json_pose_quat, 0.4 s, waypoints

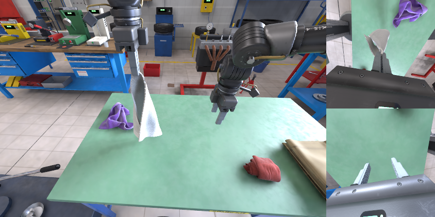R 503 -224 1011, 0 0 -100, -100 6 0, 60. L 500 85 1211, 0 -1 -100, 100 -5 0, 2. Base. Head 0 42. Camera 134 0 1381, 74 0 -67, 0 -100 0
{"right": {"position": [0.503, -0.224, 1.011], "rotation": [0.000, 0.686, -0.728, -0.002], "gripper": 0.060}, "left": {"position": [0.500, 0.085, 1.211], "rotation": [0.001, 0.726, 0.688, -0.003], "gripper": 0.002}, "base": [0.000, 0.000, 0.000], "head": [-0.001, 0.732]}

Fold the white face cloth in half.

{"left": {"position": [0.501, 0.086, 1.211], "rotation": [0.001, 0.727, 0.687, -0.003], "gripper": 0.000}}
